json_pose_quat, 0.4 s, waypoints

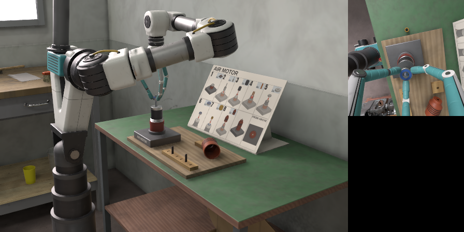R 369 -8 1012, 0 2 -100, 74 -67 -1, 23, tips 0 -18 198, 16 8 198, -16 9 198. Camera -433 -1378 1424, 52 80 -30, 84 -54 0
{"arm": {"position": [0.369, -0.008, 1.012], "rotation": [0.008, -0.914, -0.406, -0.004], "gripper": 0.023, "thumb": [0.000, -0.018, 0.198], "index": [0.016, 0.008, 0.198], "middle": [-0.016, 0.009, 0.198]}}

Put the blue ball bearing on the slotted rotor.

{"arm": {"position": [0.369, -0.008, 0.993], "gripper": 0.009, "thumb": [0.000, -0.001, 0.193], "index": [-0.007, -0.004, 0.189], "middle": [0.006, -0.005, 0.189]}}
